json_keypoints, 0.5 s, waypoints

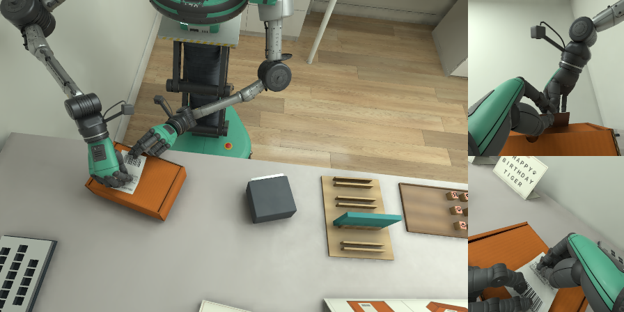R 587 -125 939, 5 22 -97, 96 24 10, 0, tips 14 47 122, 23 49 125, 3 49 124, -12 50 121, -28 53 109. L 516 -115 953, 76 -62 -20, -39 -20 -90, 3, tips 15 -39 124, 24 -53 127, 7 -60 125, -10 -43 56, -22 -42 51. Base. Camera 864 160 1689, -45 1 -89, -9 99 6
{"right": {"points": [581.2, -151.9, 1055.4, 577.3, -127.6, 937.5, 596.6, -122.7, 939.6], "thumb": [13.8, 46.6, 122.3], "index": [23.0, 49.3, 125.1], "middle": [3.4, 48.9, 124.0], "ring": [-12.3, 49.6, 120.7], "little": [-27.9, 52.8, 109.2]}, "left": {"points": [424.7, -40.7, 976.2, 511.6, -117.0, 942.1, 520.7, -112.4, 963.0], "thumb": [14.8, -38.6, 123.9], "index": [24.0, -53.1, 126.6], "middle": [6.7, -60.4, 124.5], "ring": [-9.7, -43.3, 55.7], "little": [-22.2, -41.9, 51.1]}, "base": [0.0, 0.0, 0.000]}

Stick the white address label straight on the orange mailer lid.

{"right": {"points": [580.9, -153.0, 1047.7, 575.3, -128.1, 930.0, 594.9, -123.3, 931.9], "thumb": [13.9, 44.0, 122.5], "index": [22.0, 48.3, 125.1], "middle": [3.4, 49.9, 125.0], "ring": [-12.5, 50.6, 121.7], "little": [-27.8, 52.8, 109.2]}, "left": {"points": [425.6, -42.4, 976.0, 509.9, -119.9, 935.9, 524.1, -112.9, 968.5], "thumb": [15.6, -29.6, 123.8], "index": [23.6, -60.4, 125.2], "middle": [6.7, -60.4, 125.6], "ring": [-9.6, -40.4, 65.4], "little": [-22.1, -40.6, 57.3]}, "base": [-0.1, -0.2, 0.000]}
